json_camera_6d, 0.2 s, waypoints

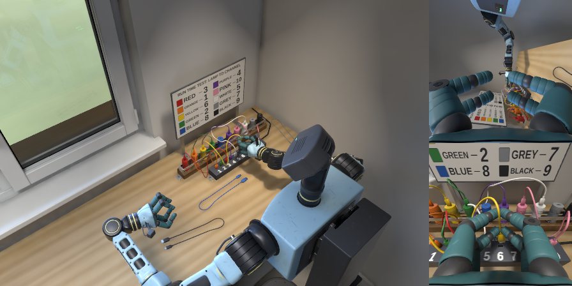R 125 -7 1679, -62 -36 70, 77 -46 44, 0, tips 19 -7 130, 19 4 131, -19 8 130, -19 -8 130. L -136 223 1254, 91 -30 28, 9 81 58, 20, tips 19 18 109, 19 -18 109, -19 -18 109, -19 19 109. Base. Camera 1294, -2 -71 -70
{"right": {"position": [0.125, -0.007, 1.679], "rotation": [-0.160, -0.812, -0.562, 0.769, -0.459, 0.445], "gripper": 0.000, "thumb": [0.019, -0.007, 0.130], "index": [0.019, 0.004, 0.131], "middle": [-0.019, 0.008, 0.130], "ring": [-0.019, -0.008, 0.130]}, "left": {"position": [-0.136, 0.223, 1.254], "rotation": [0.399, 0.501, -0.768, 0.091, 0.812, 0.577], "gripper": 0.020, "thumb": [0.019, 0.018, 0.109], "index": [0.019, -0.018, 0.109], "middle": [-0.019, -0.018, 0.109], "ring": [-0.019, 0.019, 0.109]}, "base": [0.000, 0.000, 0.000]}

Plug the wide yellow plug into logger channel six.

{"right": {"position": [0.126, -0.004, 1.682], "rotation": [-0.123, -0.829, -0.545, 0.806, -0.404, 0.432], "gripper": 0.001, "thumb": [0.019, 0.003, 0.126], "index": [0.019, -0.012, 0.122], "middle": [-0.019, -0.008, 0.123], "ring": [-0.019, 0.007, 0.123]}, "left": {"position": [-0.136, 0.223, 1.254], "rotation": [0.399, 0.502, -0.767, 0.091, 0.811, 0.578], "gripper": 0.020, "thumb": [0.019, 0.018, 0.109], "index": [0.019, -0.018, 0.109], "middle": [-0.019, -0.018, 0.109], "ring": [-0.019, 0.019, 0.109]}, "base": [0.000, 0.000, 0.000]}
